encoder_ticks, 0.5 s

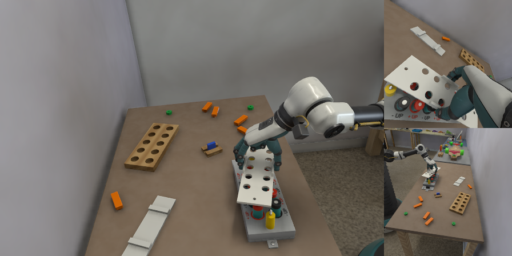R joints 44 -6 64 -28 -77 39, 646 -240 128, 0 0 -100, 80 -60 0, 72, tips 15 4 125, 23 91 125, 6 91 125, -10 42 56, -22 42 51. Torso joints 376. Base. Camera 986 292 667, -25 -80 -55, -93 36 -10
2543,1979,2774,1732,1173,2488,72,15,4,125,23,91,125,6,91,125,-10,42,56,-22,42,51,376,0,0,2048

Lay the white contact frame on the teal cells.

2542,1981,2779,1735,1170,2486,57,16,24,123,23,80,126,6,80,124,-10,42,56,-21,41,51,376,1,0,2048
